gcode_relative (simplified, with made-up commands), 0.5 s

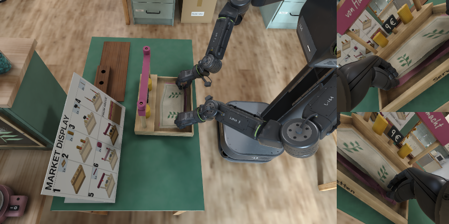R 577 58 783, 6 -1 -100, 100 0 6, 5, tips 12 30 104, 20 48 105, 5 48 105, -8 34 56, -18 33 50. L 578 258 784, 7 0 -100, -100 0 -7, 5, tips 13 -31 105, 20 -48 106, 5 -48 105, -8 -34 56, -18 -33 50. Base. Camera 659 665 1644, -2 -47 -88, -100 -4 4

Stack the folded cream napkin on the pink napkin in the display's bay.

T1 G91 G1 X-1.5 Y-0.4 Z8.8 A0.2 B-0.4 C0.0 S26.3
T1 M100 (thumb) 0.1 -13.3 0.0
T1 M100 (index) 0.1 13.5 0.7
T1 M100 (middle) -0.5 14.1 -0.5
T2 G91 G1 X-1.5 Y-0.1 Z8.0 A0.0 B0.0 C0.0 S22.5
T2 M100 (thumb) 0.0 10.4 0.3
T2 M100 (index) -0.3 -10.9 -0.1
T2 M100 (middle) 0.0 -13.4 -0.7
